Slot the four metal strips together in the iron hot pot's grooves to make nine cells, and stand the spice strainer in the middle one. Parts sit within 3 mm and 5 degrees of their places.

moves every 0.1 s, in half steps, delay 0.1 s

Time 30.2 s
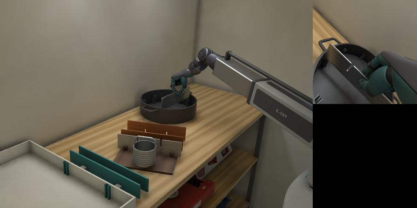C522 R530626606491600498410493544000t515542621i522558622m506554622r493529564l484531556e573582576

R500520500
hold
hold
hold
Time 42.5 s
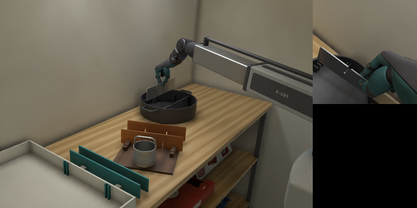C522 R512620620499600500419500559000t515540621i523554621m506554622r492529564l483531556e550571585

R500508500497502501500
R498520499497504501500
R498534499
R500542500500502500500
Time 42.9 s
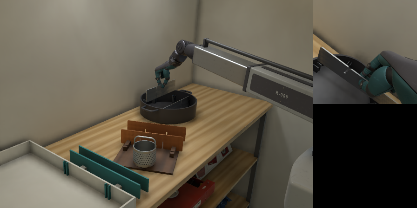C522 R512623619499600499420500560000t515540621i523554621m506554622r492529564l483531556e550573585

R502540501
R500530500
R501516498
hold
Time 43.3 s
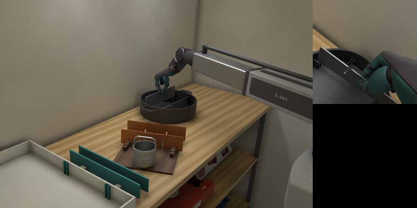C522 R512630620499600499421500561000t515540621i523554621m506554622r492529564l483531556e550580585

hold
hold
R499508502t501515494i499494498m499491495
R501518503
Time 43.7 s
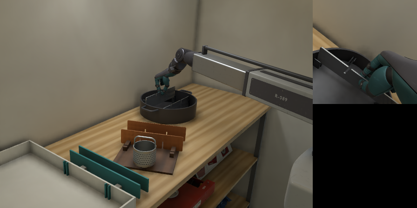C522 R512631619499600499421500561000t515540621i523554621m506554622r492529564l483531556e550581585

R501530503
R502536501
R500532500
R500520500t500511495i499496498m500494497
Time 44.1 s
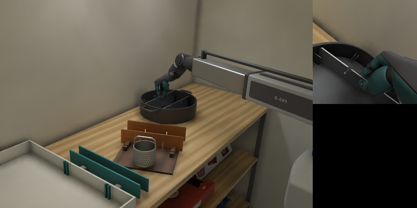C522 R512638620499600499421500561000t515540622i523553621m506553622r492529564l483531556e550586585

Rt500504499i500499500m500498499r500500499
R500498500t500499500i499500500m500501500r500501500l499500500
Ri500501500r499500500l499500500
R500498500t500499500r500499500l501500500
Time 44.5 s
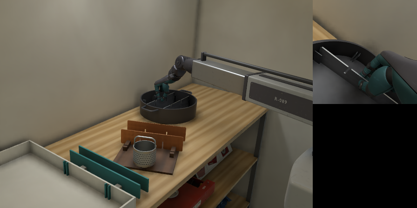C522 R512639620499600499421500561000t515539622i523555621m506555622r492529564l483531556e550588585

Ri500501500m500501499r500499500l501500500
Rt500497500i500502501m500503500
Rt500494499i500506501m500507500r500500503l500500502
Rt500495500i500506502m500506501r500501506l500500509
Rl500500506
